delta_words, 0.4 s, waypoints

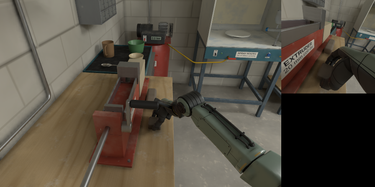R 64 549 605, -42 91 6, 15 0 99, 56, tips 20 15 149, 31 90 150, 8 91 150, -14 51 67. Camera 565, 0 55 83, 100 1 0

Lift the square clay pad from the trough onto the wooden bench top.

R right 5 up 25 tipaway 0 open 15t500492500i500511500m500511500r500498506
